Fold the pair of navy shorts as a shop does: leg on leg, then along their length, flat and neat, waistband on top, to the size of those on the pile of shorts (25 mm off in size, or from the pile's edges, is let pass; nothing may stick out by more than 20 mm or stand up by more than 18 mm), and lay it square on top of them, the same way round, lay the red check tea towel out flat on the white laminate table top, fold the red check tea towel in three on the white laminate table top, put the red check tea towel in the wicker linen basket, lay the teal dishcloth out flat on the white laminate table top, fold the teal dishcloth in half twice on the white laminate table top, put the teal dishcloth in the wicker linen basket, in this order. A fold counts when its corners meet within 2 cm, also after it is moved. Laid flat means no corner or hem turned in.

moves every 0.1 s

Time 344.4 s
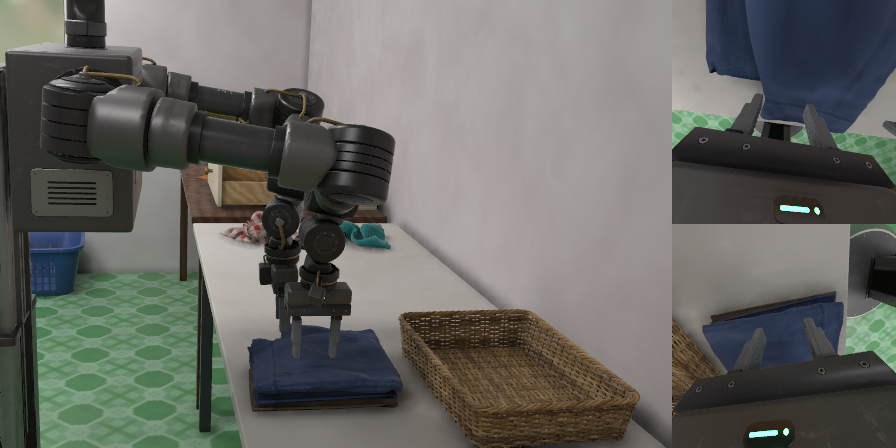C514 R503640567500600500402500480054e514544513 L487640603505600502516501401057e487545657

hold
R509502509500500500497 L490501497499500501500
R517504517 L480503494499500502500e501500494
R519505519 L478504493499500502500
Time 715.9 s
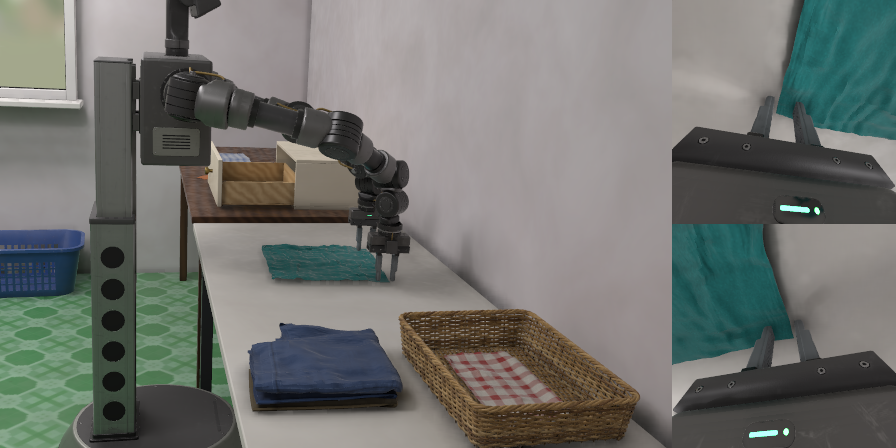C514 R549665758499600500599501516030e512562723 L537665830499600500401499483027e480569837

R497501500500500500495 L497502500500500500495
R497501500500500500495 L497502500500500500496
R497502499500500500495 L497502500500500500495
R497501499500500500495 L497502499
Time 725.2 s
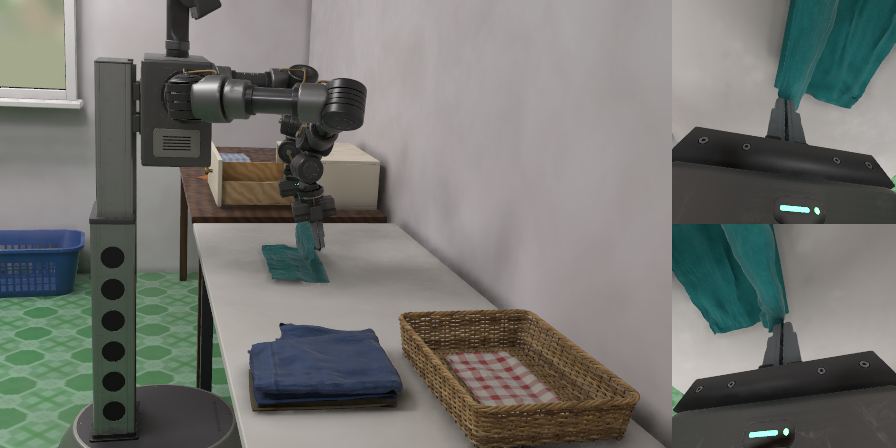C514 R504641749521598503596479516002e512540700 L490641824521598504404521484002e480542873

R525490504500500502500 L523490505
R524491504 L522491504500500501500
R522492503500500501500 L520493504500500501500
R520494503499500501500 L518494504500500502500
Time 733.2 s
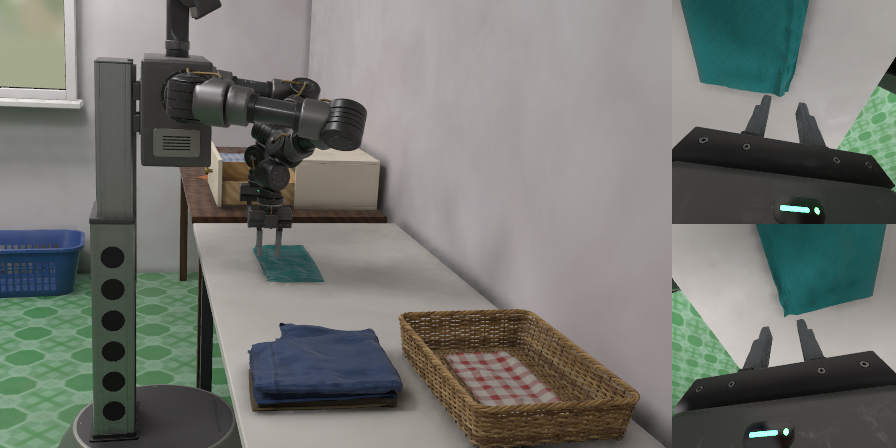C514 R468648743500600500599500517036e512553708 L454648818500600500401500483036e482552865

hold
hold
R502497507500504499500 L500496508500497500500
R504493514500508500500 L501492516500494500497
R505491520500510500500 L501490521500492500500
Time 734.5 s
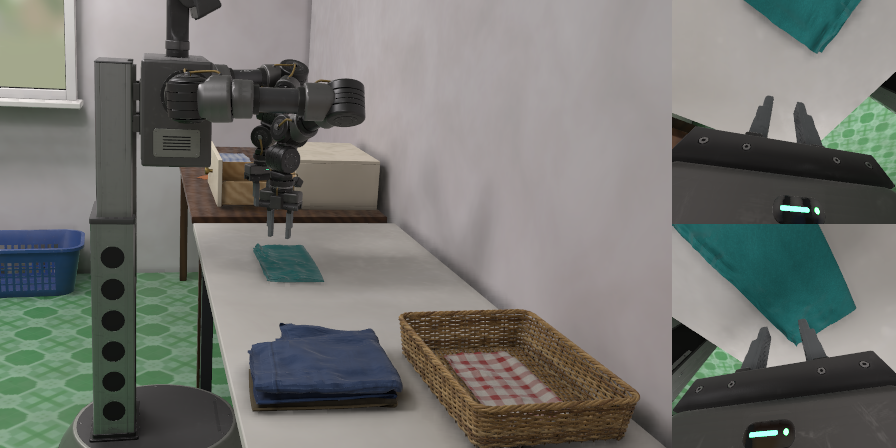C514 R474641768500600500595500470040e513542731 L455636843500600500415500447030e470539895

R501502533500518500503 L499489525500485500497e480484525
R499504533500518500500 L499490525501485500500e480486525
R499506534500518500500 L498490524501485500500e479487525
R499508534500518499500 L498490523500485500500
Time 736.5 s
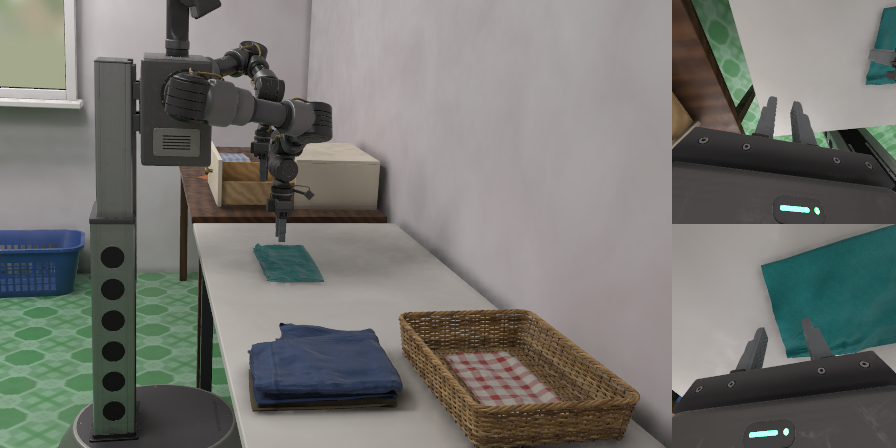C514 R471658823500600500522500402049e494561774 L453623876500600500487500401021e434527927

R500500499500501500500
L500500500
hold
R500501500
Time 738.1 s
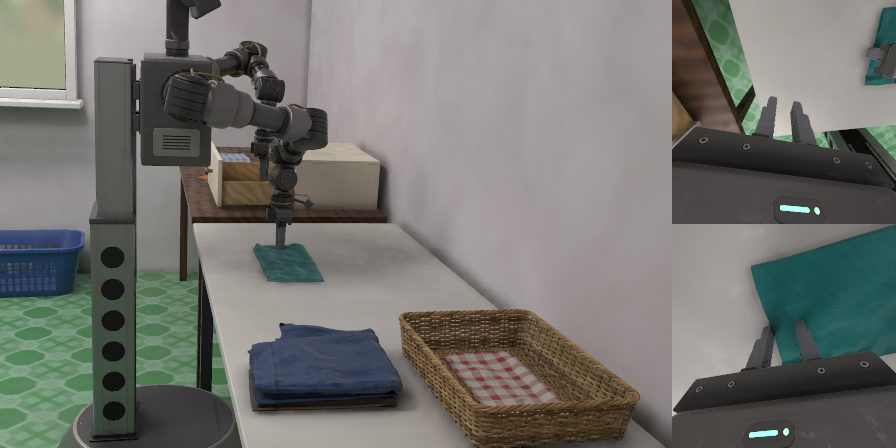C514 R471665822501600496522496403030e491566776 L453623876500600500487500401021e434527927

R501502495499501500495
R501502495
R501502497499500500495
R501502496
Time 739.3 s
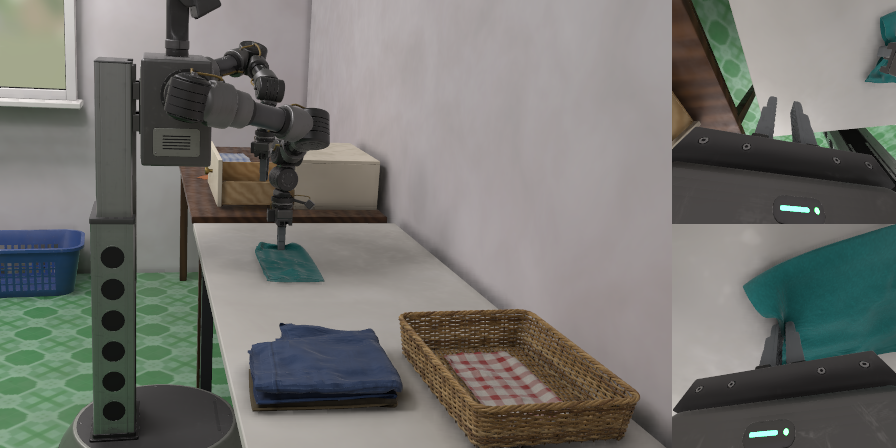C514 R472665819501600494521494402007e492566774 L453623876500600500487500401021e434527927

hold
hold
R500502499500500500497
R500502499500500500504
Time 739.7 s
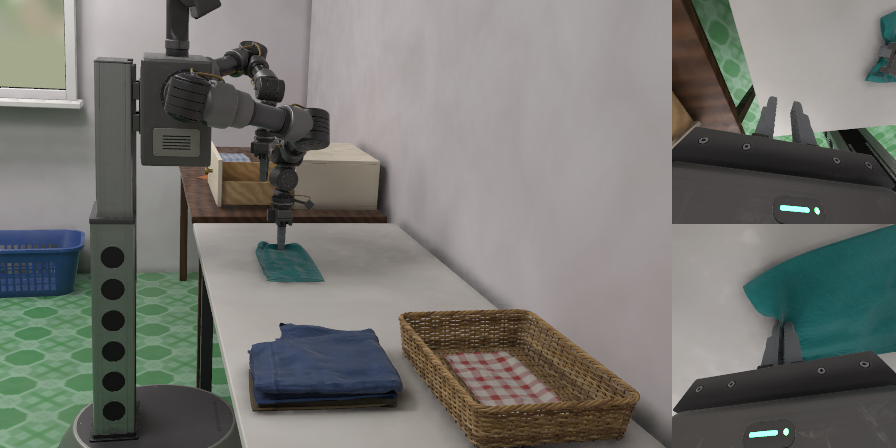C514 R472665819501600494521494402004e492566774 L453623876500600500487500401021e434527927

R500503498500500500504
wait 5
R501498498501500500500
R501494497502500500500
R501490496503500501500
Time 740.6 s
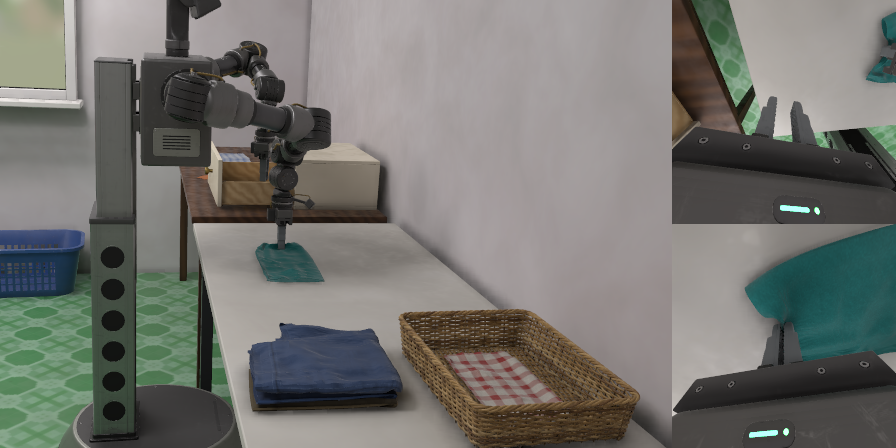C514 R472664818501600495522495402003e493565773 L453623876500600500487500401021e434527927

R501488496503500501500
R501488497503500501500
R500490497
R500494498
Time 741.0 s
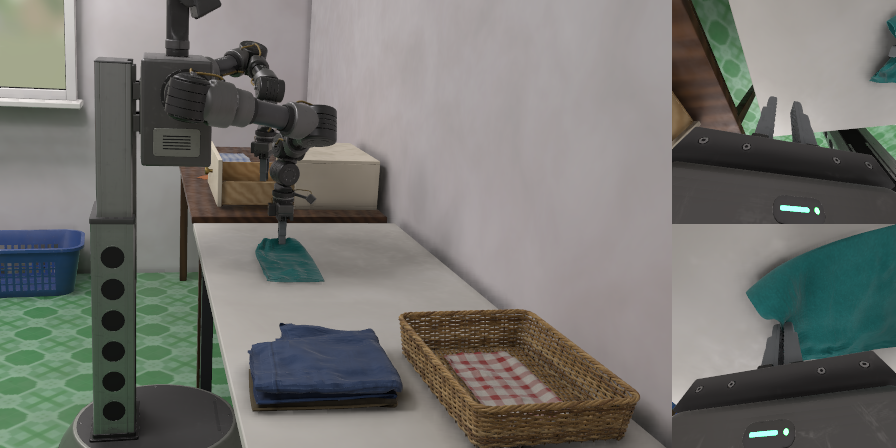C514 R473659817500600500522499402003e497562769 L453623876500600500487500401021e434527927

hold
hold
R500496497501500500500
R501491494
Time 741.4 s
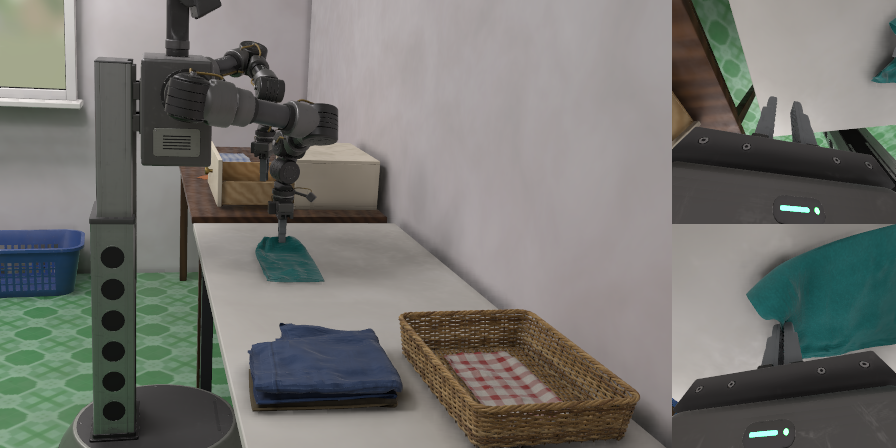C514 R473657816500600500521500402003e498561768 L453623876500600500487500401021e434527927

R502489491
R502488490
R503487489e507488492
R503486488e507486492
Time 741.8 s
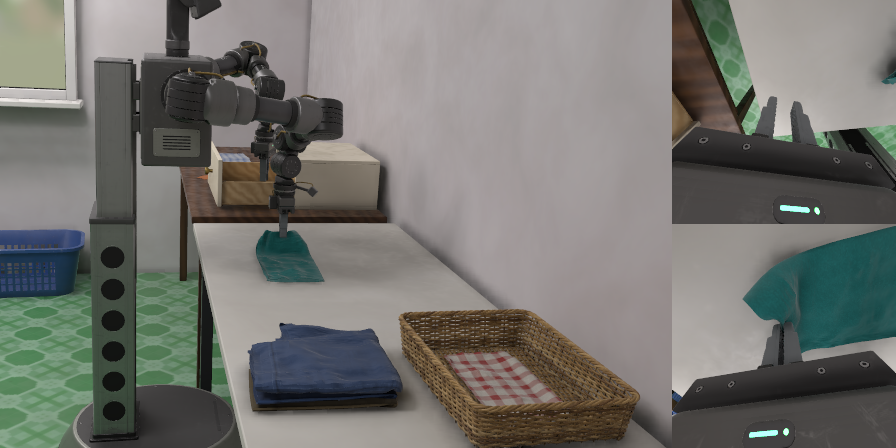C514 R474652811500600500522500402003e500557765 L453623876500600500487500401021e434527927

R503486487
R503486486
R504486484
R504486483
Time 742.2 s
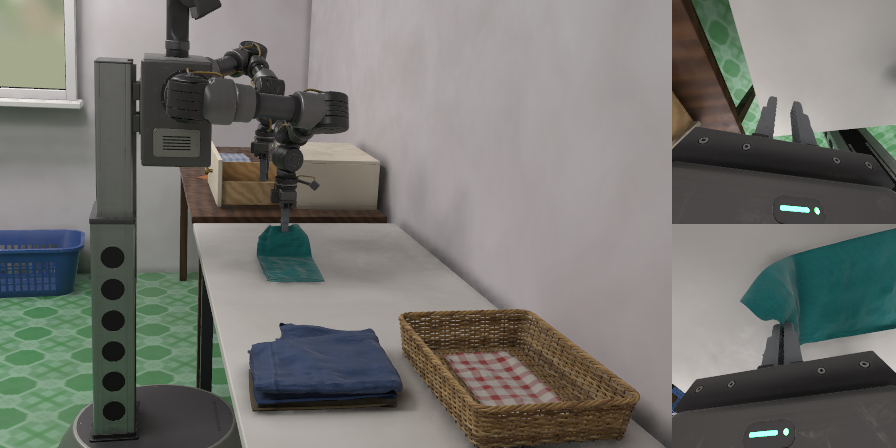C514 R475647806500600500521500402003e504552759 L453623876500600500487500401021e434527927

R504486483501500501500
R504486482502500501500
R504486480503500501500
R505486479503500501500
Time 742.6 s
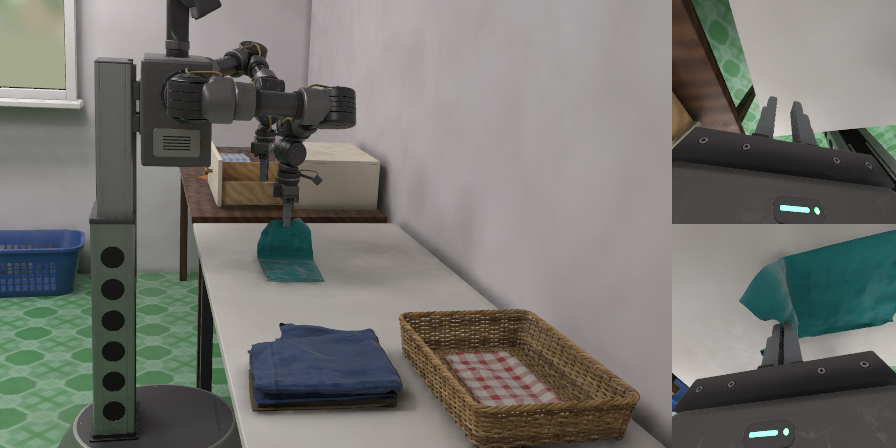C514 R477640797499600504521504402003e508548750 L453623876500600500487500401021e434527927

R505487479503500501500
R505488478504500501500
R505491478504500501500
R505495478504500501500
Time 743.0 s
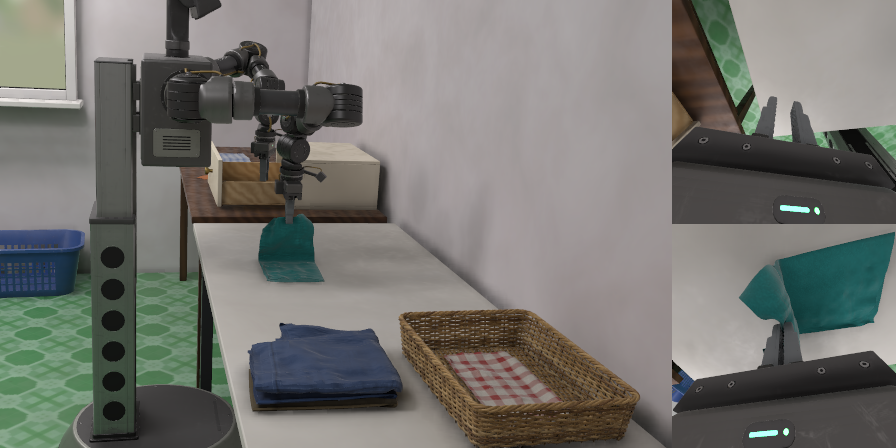C514 R479635788498600509521510403003e512545736 L453623876500600500487500401021e433527927

R505500478506500502500
R505504478508500502500
R505507478510500502500
R504509478510500502500
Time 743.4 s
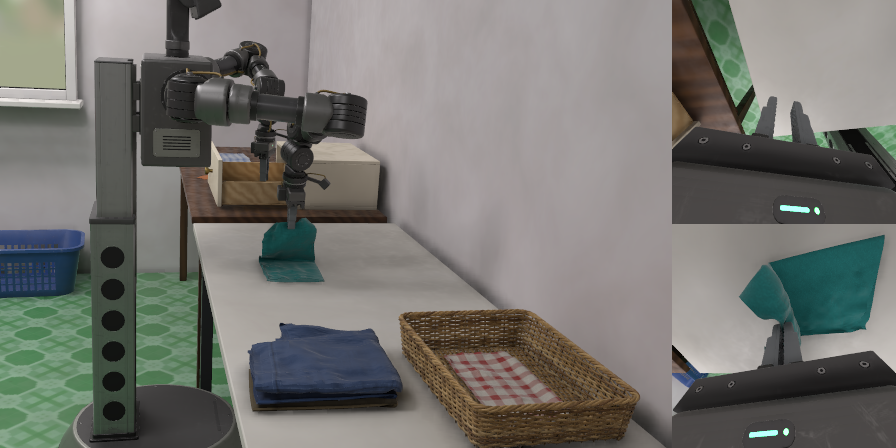C514 R481637778496598522521522405003e513549717 L453623876500600500487500401021e433527927

R504511479509500502500e495517447
R504512481509500502500
R504512482509500503500
R503511483509500502500
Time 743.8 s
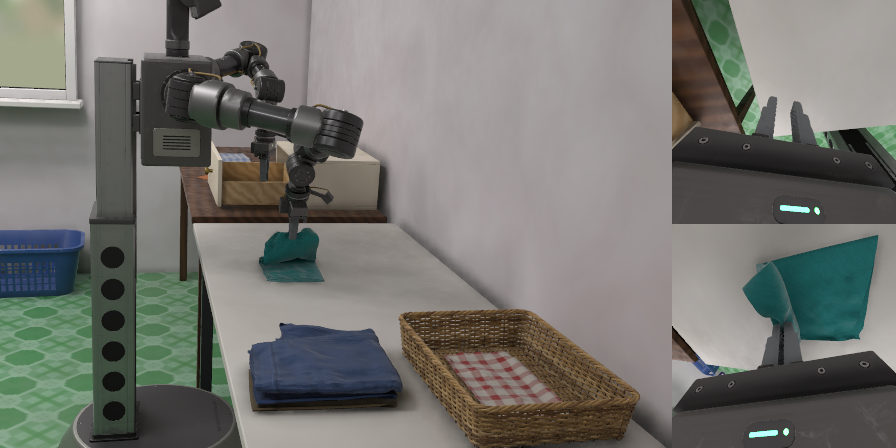C514 R483642770492594534520535408003e509557694 L453623876500600500487500401021e434527927

R503511484508500502500
R503511486508500502500
R503511488508500502500
R502511488507500501500
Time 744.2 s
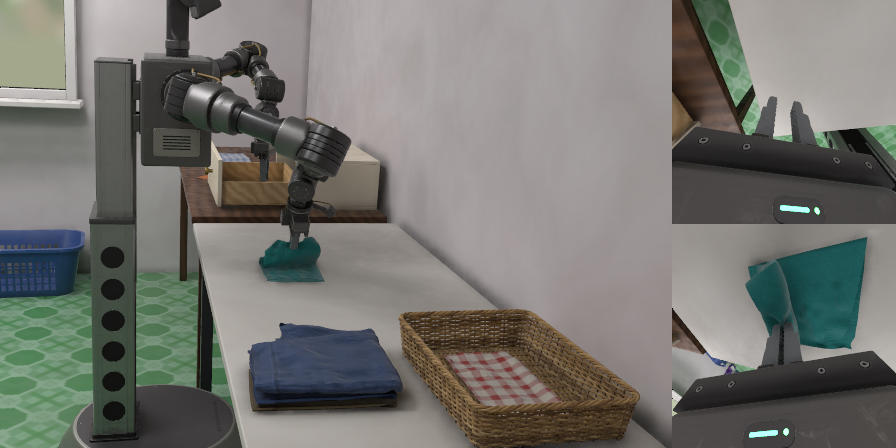C514 R484647764490589544519546413003e502564677 L453623876500600500487500401021e434527927

R502511489506500501500
R502511490506500502500
R501510491506500502500
R501508493505501501500
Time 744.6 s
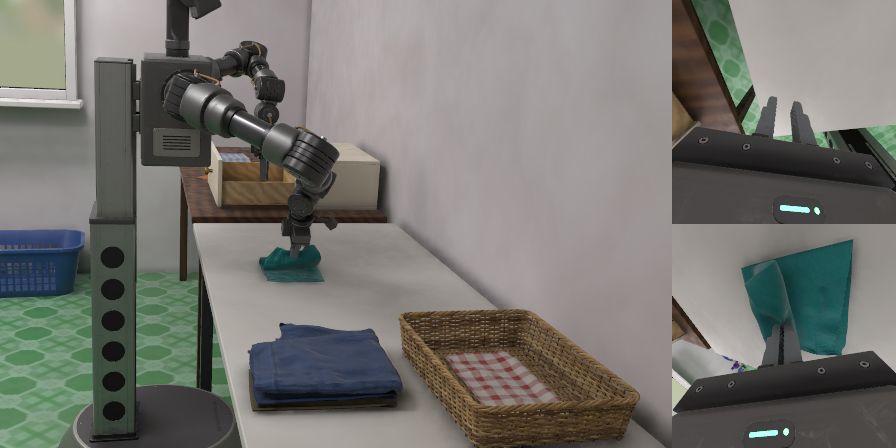C514 R485651760488585552518553417003e495569667 L453623876500600500487500401021e434527927

R500505496
R500502499501500500500
hold
hold
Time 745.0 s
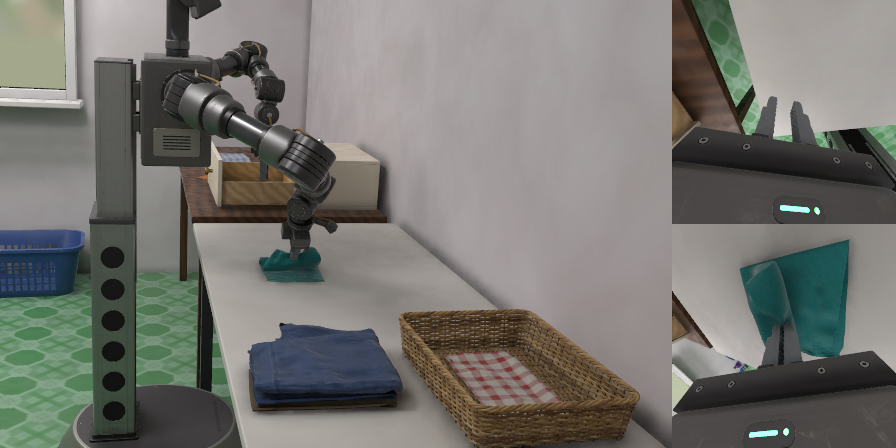C514 R485652760488584553518555418003e493570665 L453623876500600500487500401021e434527927

R501502497501500500500
R501505494503500501500
R501507492505500501500
R501508492505500501500
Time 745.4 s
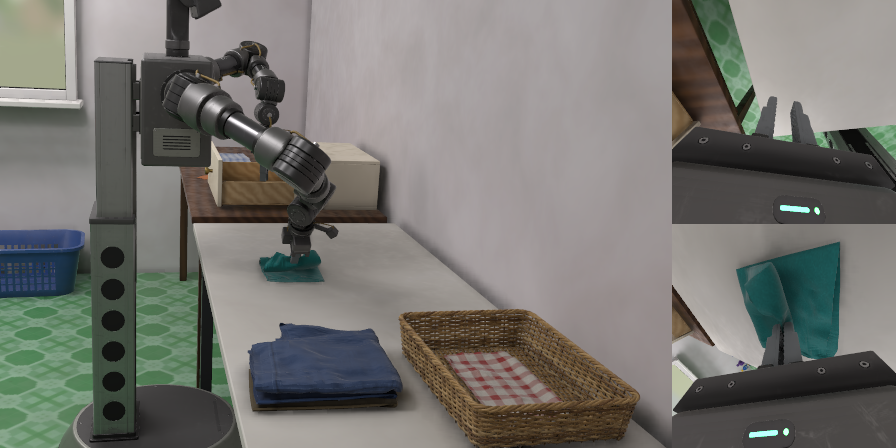C514 R485654758488582556517558420003e490571662 L453623876500600500487500401021e434527927

R502508490505500501500
R502508490506500501500
R503507489505500501500
R502506489
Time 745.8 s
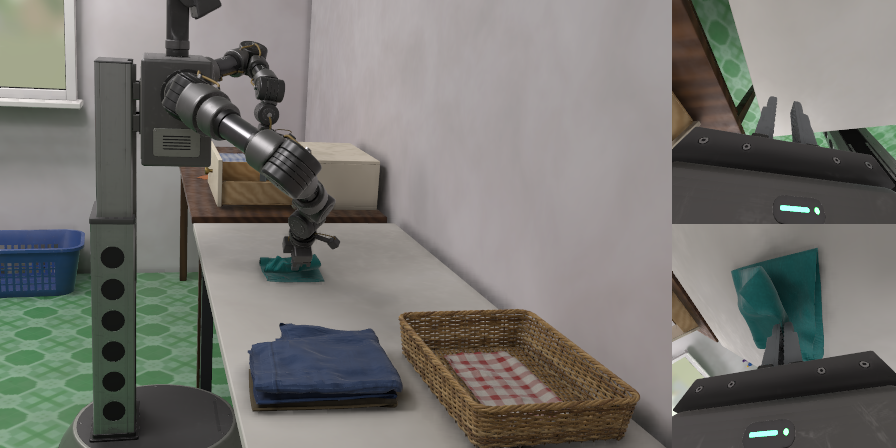C514 R486658753486577563517564425003e485572657 L453623876500600500487500401021e434527927

R502506490
R501505492
hold
hold
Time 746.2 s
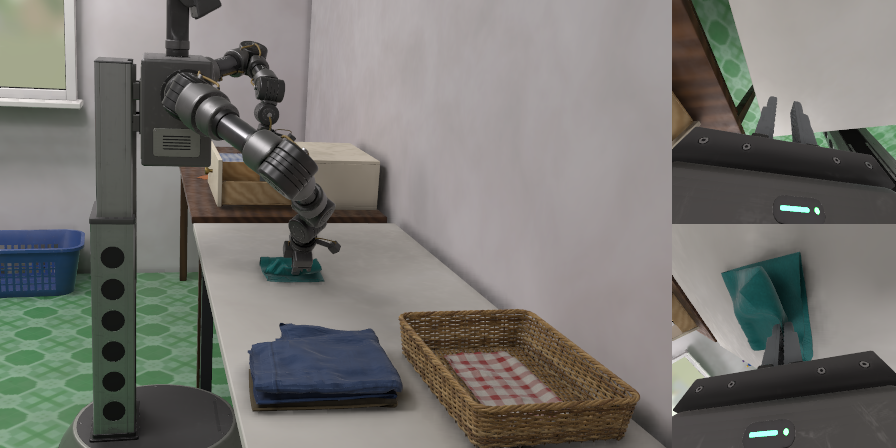C514 R487659750486577563517564425003e483573655 L453623876500600500487500401021e434527927

R500500500
hold
R500500500500500500510
R500500499497500500504
R500500499493500499506
R501500498491500497500
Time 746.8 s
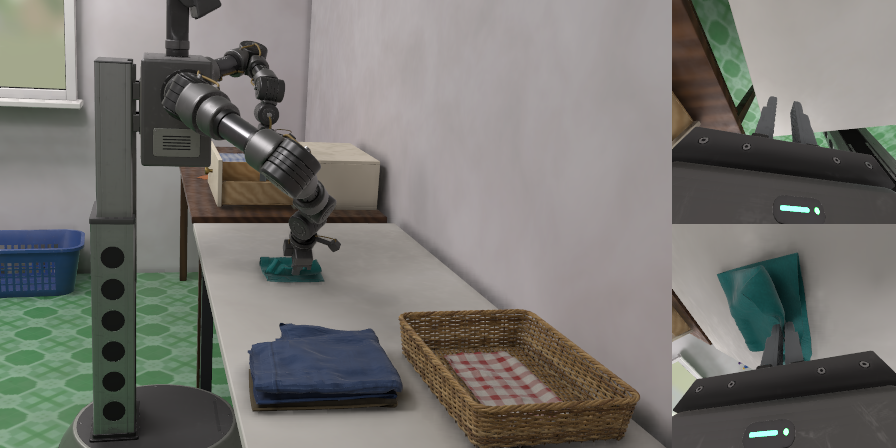C514 R487659750487581558517559421007e485572656 L453623876500600500487500401021e434527927

R501501498490500497512e513494512
R501501498489500498500
R500501497488500498508
R500501496488500497500
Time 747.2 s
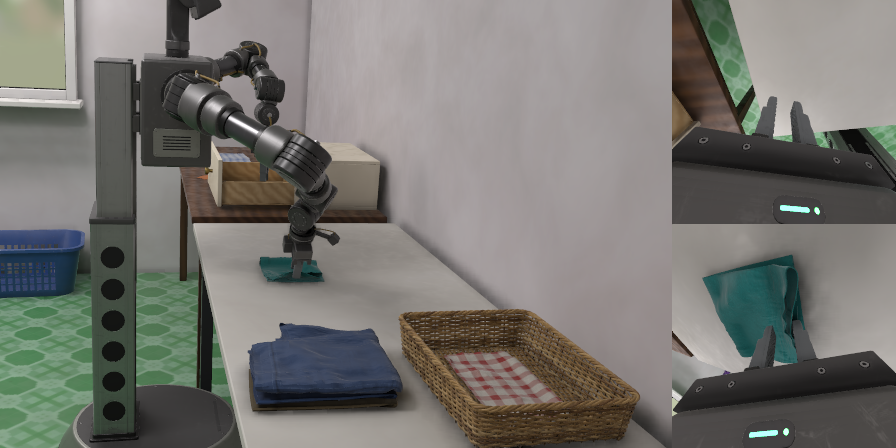C514 R487660749490589544519545413025e490570662 L453623876500600500487500401021e434527927

R501501495487500497509
R501501494487500497500
R502501493487500497510
R502501493488500497500
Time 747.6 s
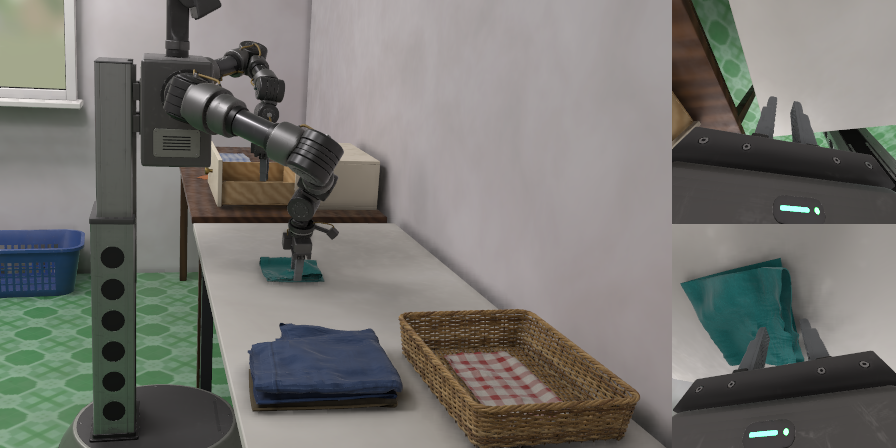C514 R487660746494596529520529407044e497568671 L453623876500600500487500401021e434527927

R502500492488500497506
R502500491489500498500
R502500490490500498500
R502501489491500498500
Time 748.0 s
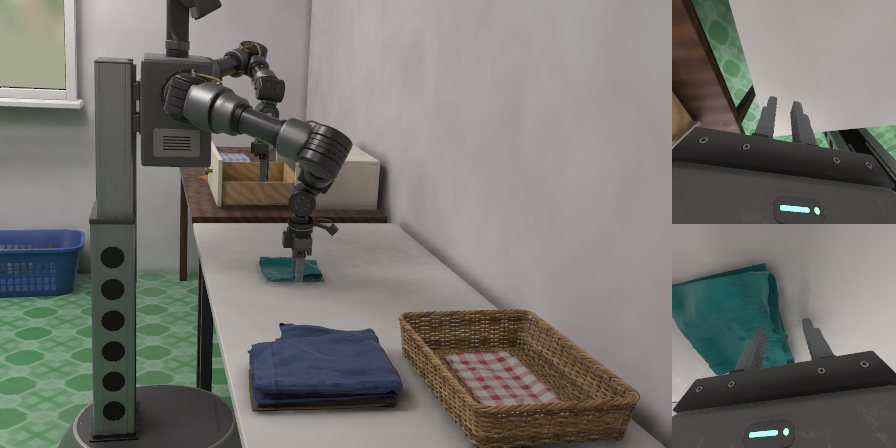C514 R488660742497599511521512403050e502566679 L453623876500600500487500401021e434527927

R503500489492499498500
R503497488493499498500
R503493488494500499497
R502490491496500499500
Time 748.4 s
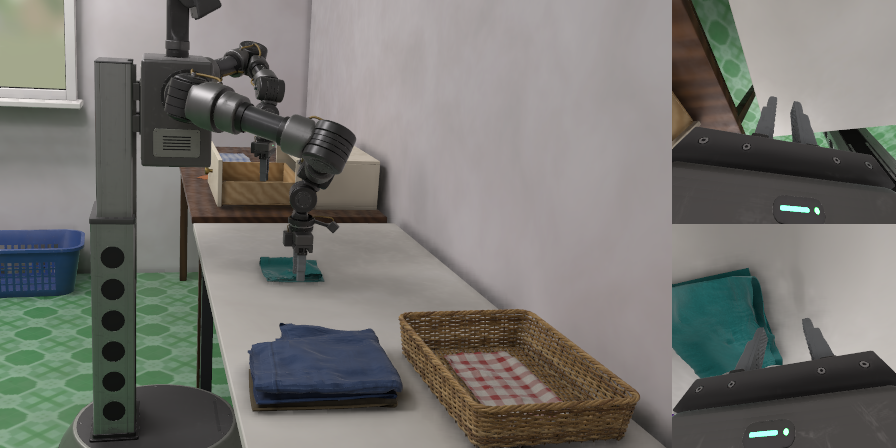C514 R489659738499600503522503402050e504563683 L453623876500600500487500401021e434527927

R501486495497500499495e505485506
R499484499498500500496
R499482502499500500495
R499482505
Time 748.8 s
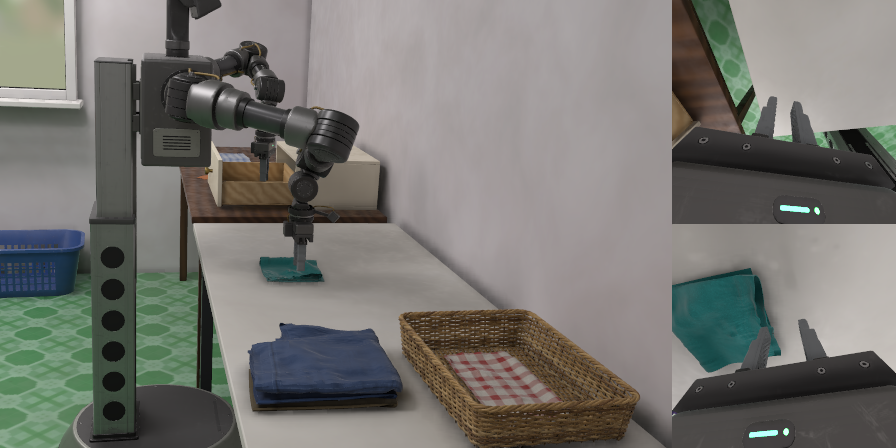C514 R489653737500600500522500402040e506557685 L453623876500600500487500401021e434527927

R499483506
R499489504
R499496502
hold
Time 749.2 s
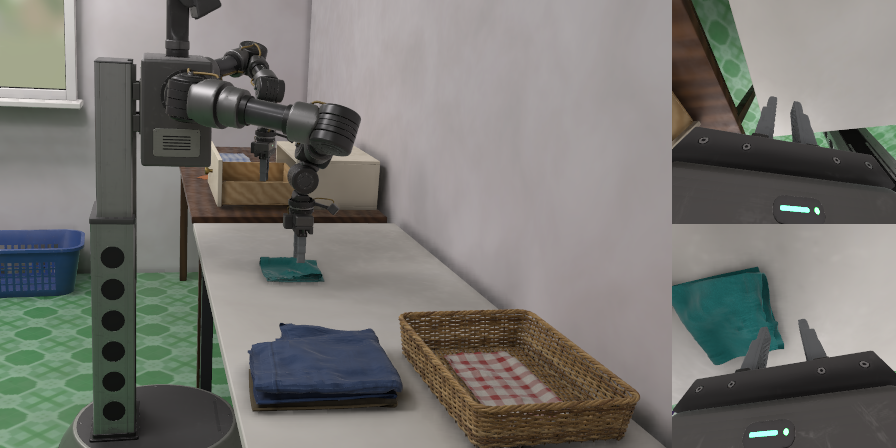C514 R489648739500600500522500402040e507554687 L453623876500600500487500401021e434527927

hold
R503500504500500500497
R506500509
R508501512
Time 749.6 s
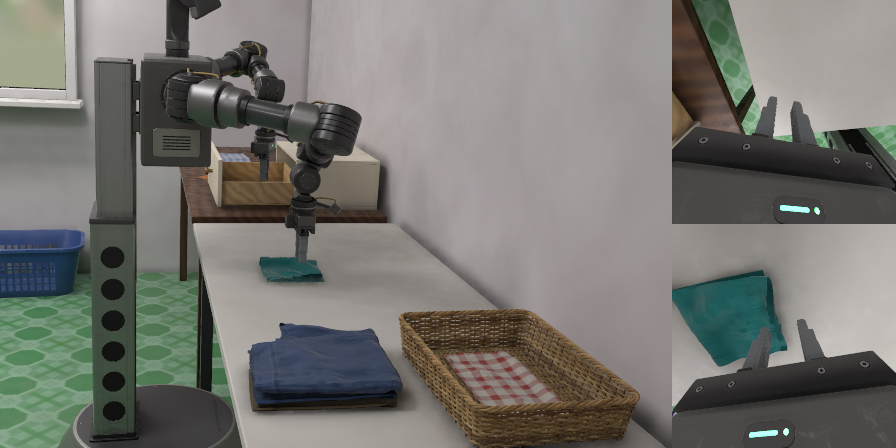C514 R491648741500600500522500402037e508554688 L453623876500600500487500401021e434527927

R510502514500500500495
R511503515
R511504515500500500495
R511505514
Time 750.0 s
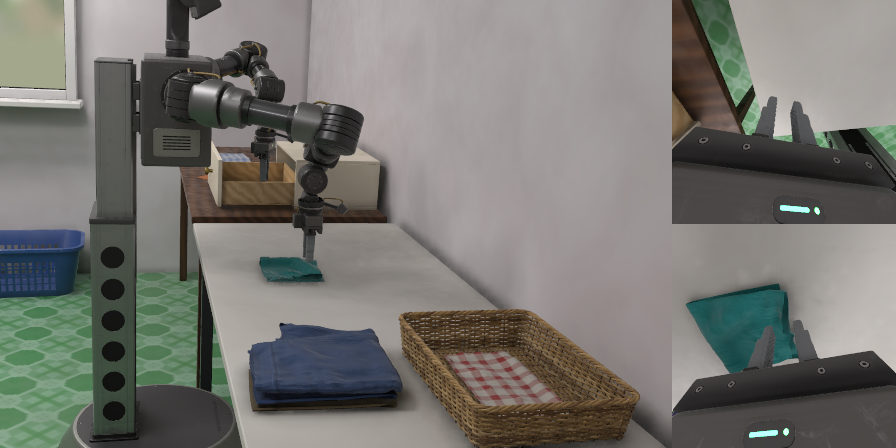C514 R495649746500600500522500402027e510555694 L453623876500600500487500401021e434527927

R511506512500500500495
R510507510
R509509507501500500495
R508512503
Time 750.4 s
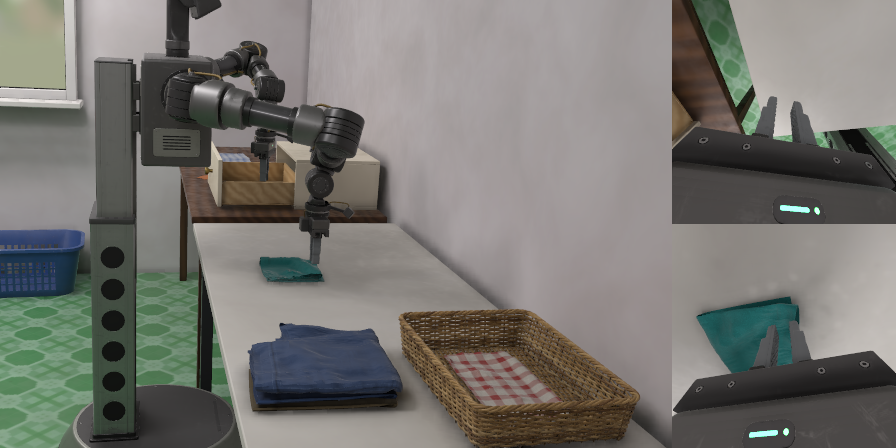C514 R499652751500600500522500402017e510557697 L453623876500600500487500401021e434527927

R507514499500500499495
R505516498
R503517498500500500497
R502516498
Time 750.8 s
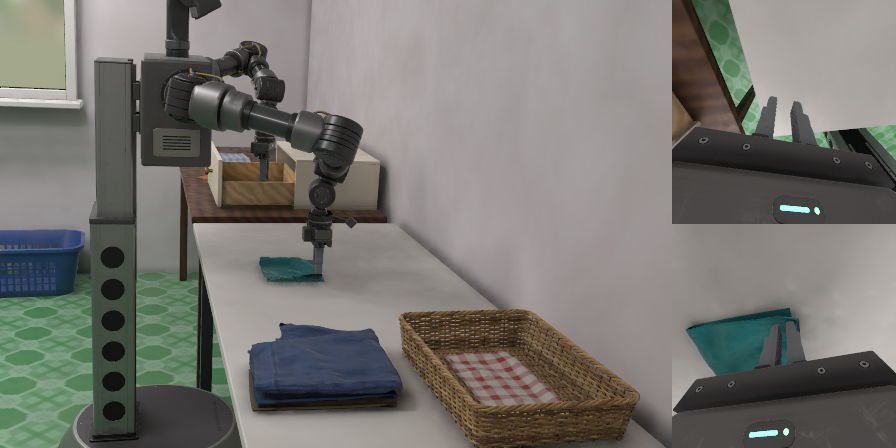C514 R502660750500600500522500402008e509561697 L453623876500600500487500401021e434527927

R502513497
R501510498
R500508498
hold
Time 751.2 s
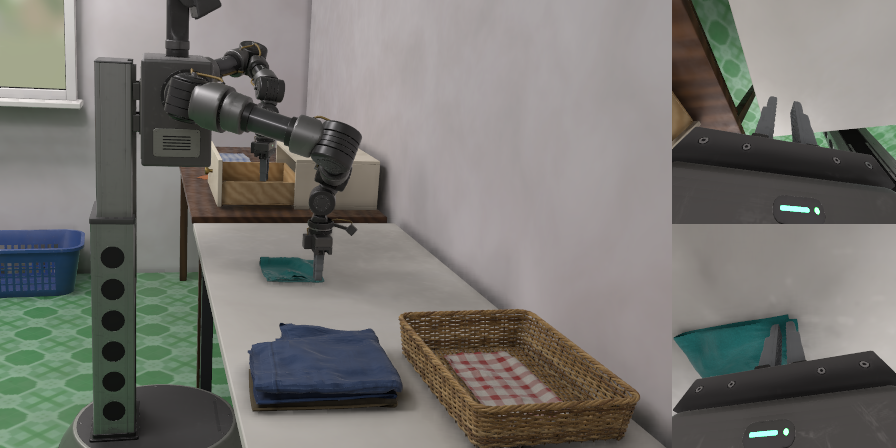C514 R502664749500600500522500402008e509565697 L453623876500600500487500401021e434527927

R500501500
R500501500
hold
R500500500500500500503
R500495500
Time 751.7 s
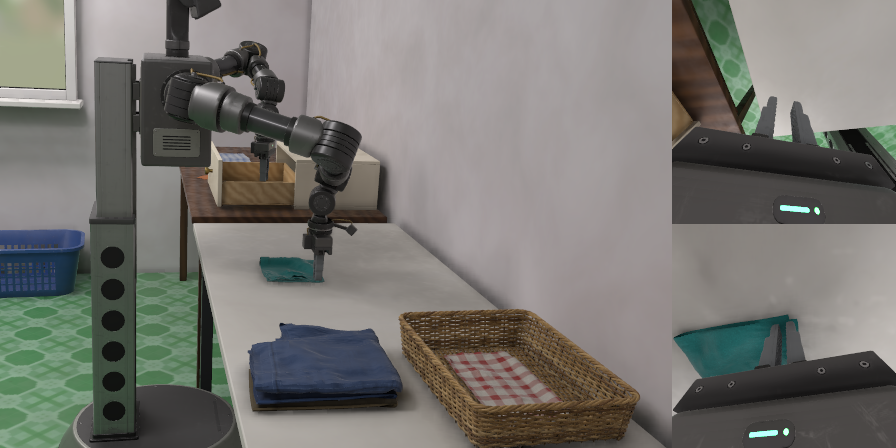C514 R502664749500600500522500402008e509565697 L453623876500600500487500401021e434527927

R500490500500500500508e502491500
R500486500e503486500
R499485500500500500512e502488499
R496486499
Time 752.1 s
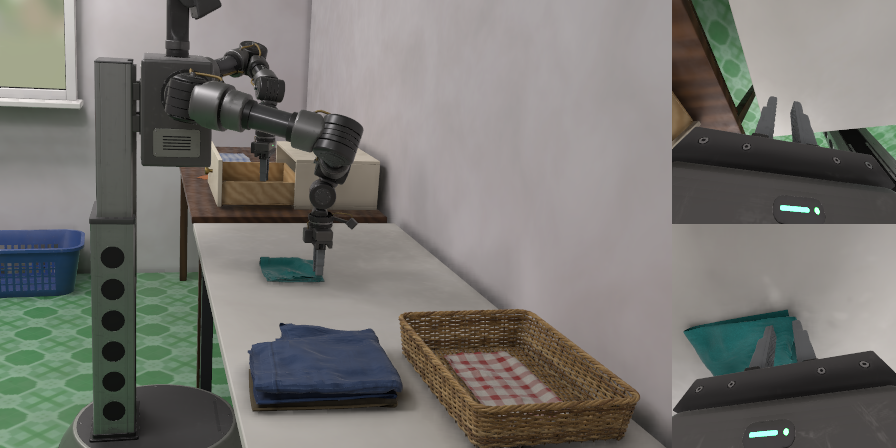C514 R502659749500600500522500402030e509560697 L453623876500600500487500401021e434527927

R491488498500500500513
R486489497
R482490496500500500511
R478492495
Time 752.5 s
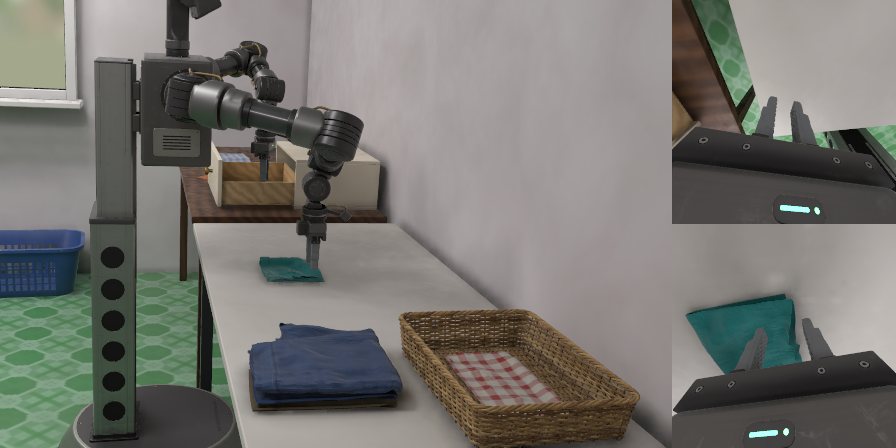C514 R497654748500600500522500402053e510558695 L453623876500600500487500401021e434527927

R476495494500500500506
R478497495
R482499496
R490500498
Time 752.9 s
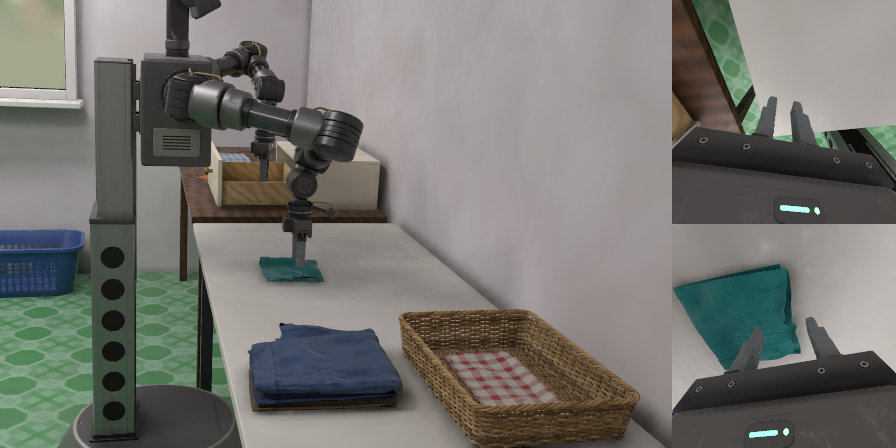C514 R488652746501600500522500402059e509559696 L453623876500600500487500401021e434527927

R496500499
hold
hold
R500503501
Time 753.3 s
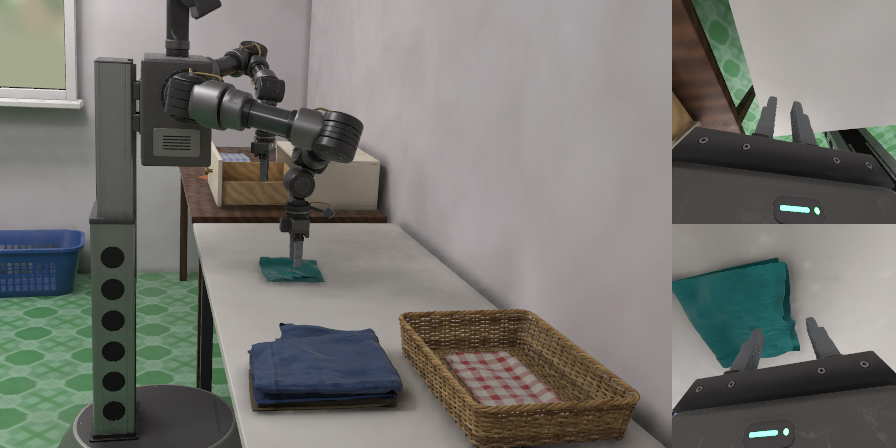C514 R487652746500600500522500402059e509559696 L453623876500600500487500401021e434527927

R500506502501500501500
R500510503502500501500
R500512503502500501503
R500515502502500500500
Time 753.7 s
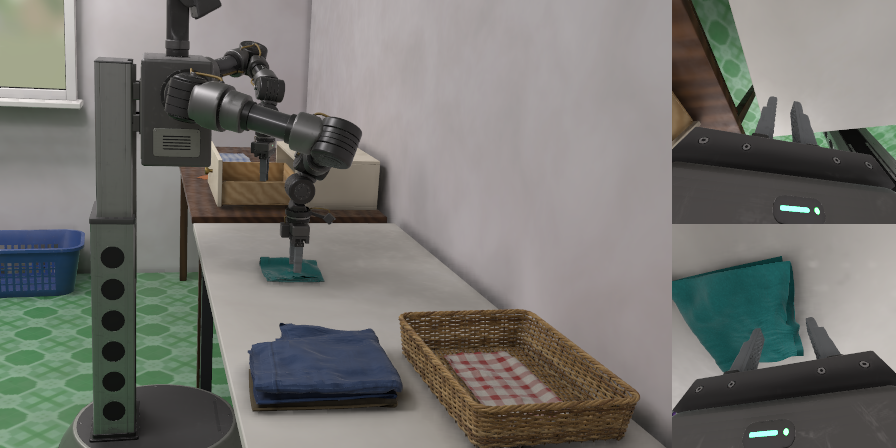C514 R487657747499600502522503402060e509562695 L453623876500600500487500401021e434527927

R501516501502501500500
R500516501502500500500
R500514500501500500500e498508498
R499511500
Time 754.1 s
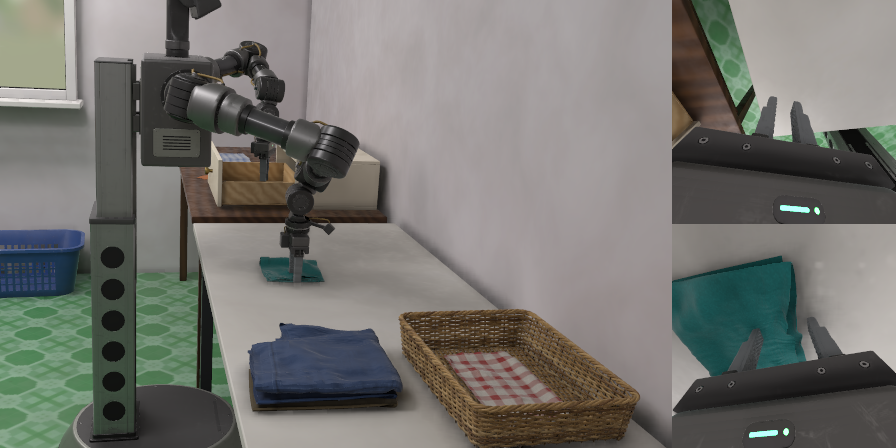C514 R487664747499600504521504402062e507567693 L453623876500600500487500401021e434527927

R500507501500500500495
R499504501
R499502502501500500493
hold
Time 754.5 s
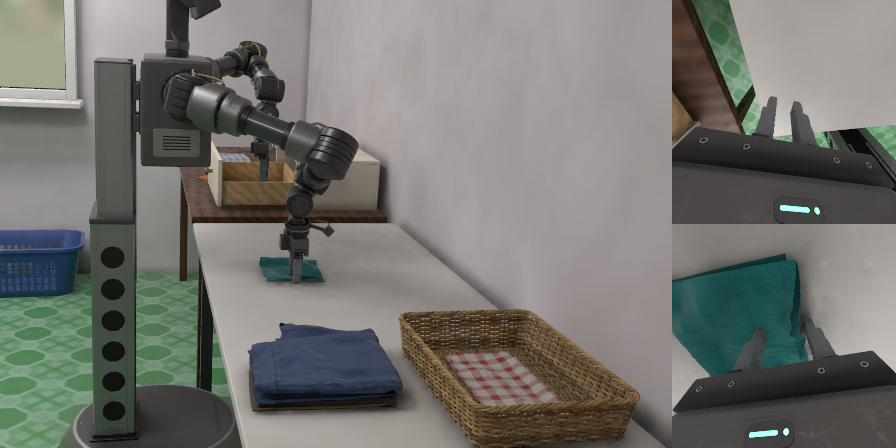C514 R487665748499600505521505402053e507569693 L453623876500600500487500401021e434527927

R500501501500500500495
R499501502
R499501502500500500496
R499501503
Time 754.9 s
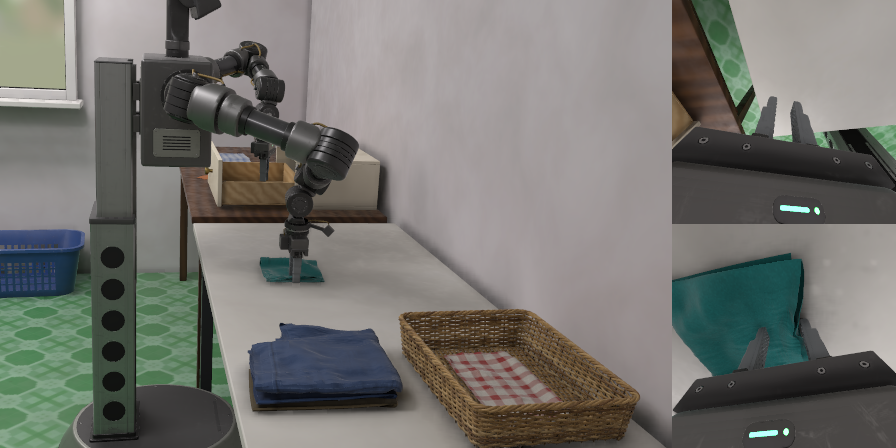C514 R486665749499600506521506402044e507569694 L453623876500600500487500401021e434527927

R500501502500500500496
R500501502
R499501502500500500495
R499502502501500500500
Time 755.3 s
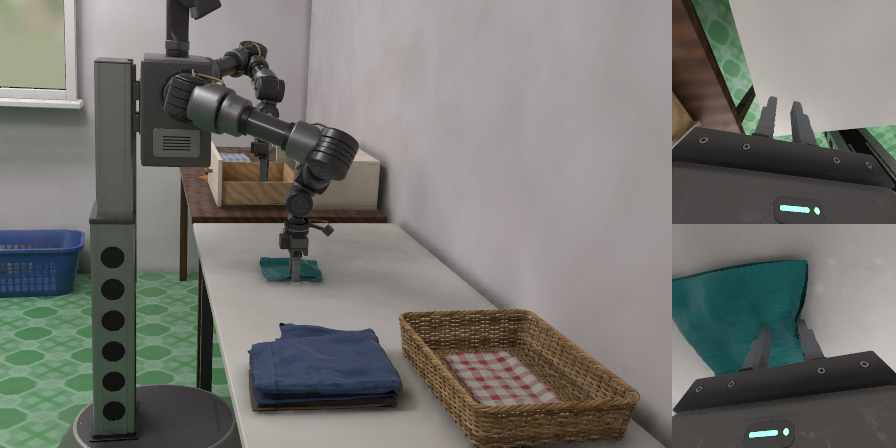C514 R486665750499600506521506403036e507569694 L453623876500600500487500401021e434527927

R500502502501500500496
R500501502
R499501502500500501495
R499502502
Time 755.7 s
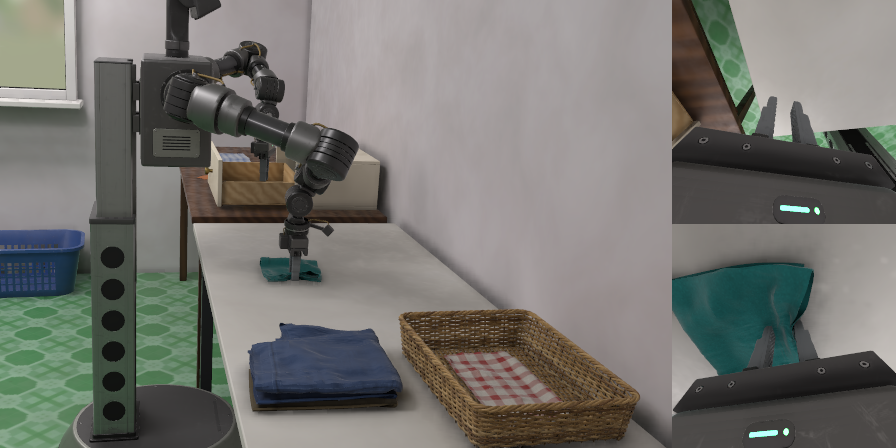C514 R486664751498600507521508403028e507569694 L453623876500600500487500401021e434527927

R500502502500500500496
R500501502
R500501502499500500496
R499501502
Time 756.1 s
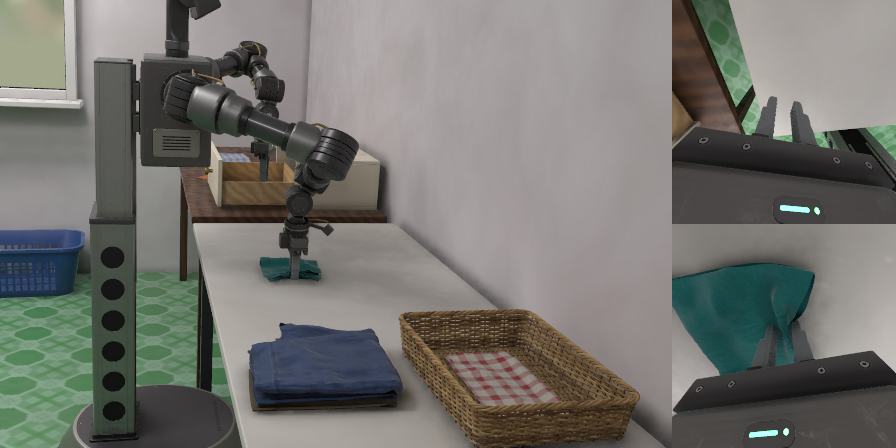C514 R486664752498600507521507403021e507569695 L453623876500600500487500401021e434527927

R499501502500500500494
R499501502
R500502502500500500496
R500501503
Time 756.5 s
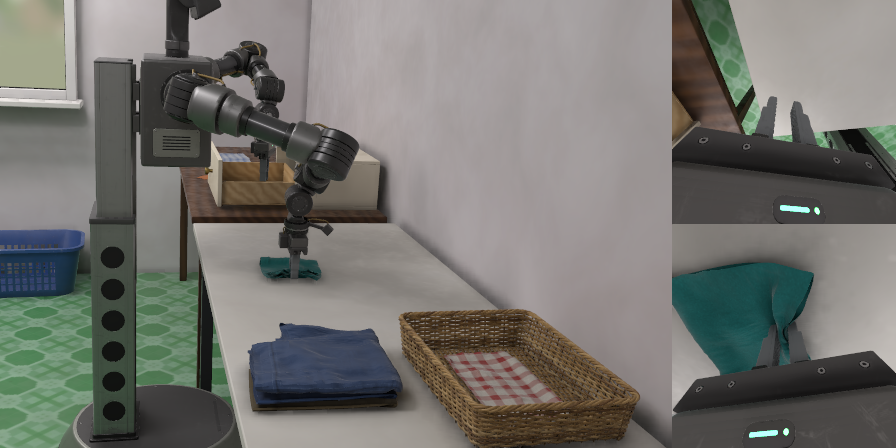C514 R485664753498600507522508403013e507570696 L453623876500600500487500401021e434527927

hold
hold
hold
R500501500500500500495
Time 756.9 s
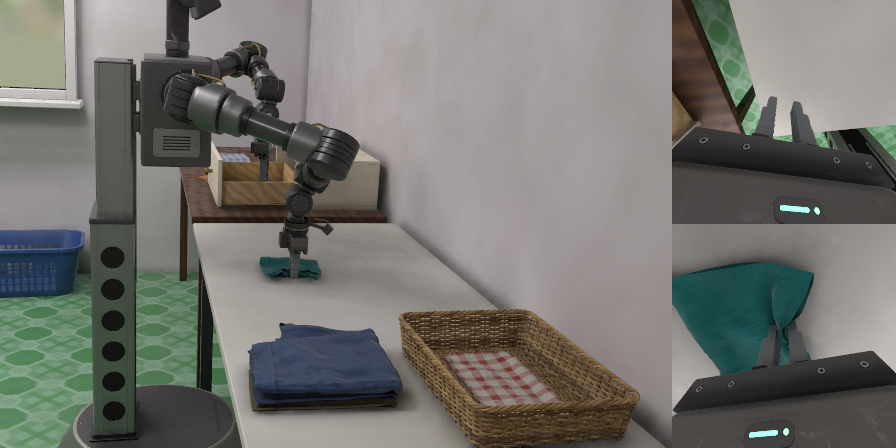C514 R485664753498600507522507403009e507570697 L453623876500600500487500401021e434527927

hold
R500501500500500500497
hold
R500502500500500500497
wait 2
R499498501499501500500
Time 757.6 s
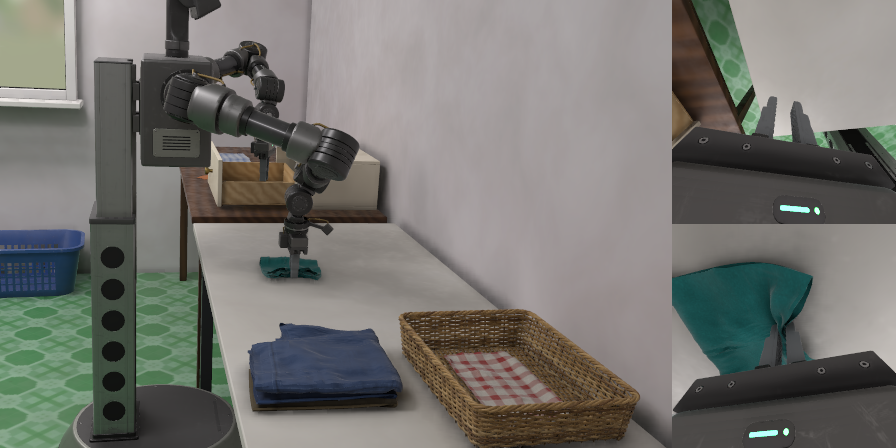C514 R485664754498600507522508403008e507570697 L453623876500600500487500401021e434527927

R499494502498501499500
R500491503497500499500
R499489503497500499500
R499488502497500500500
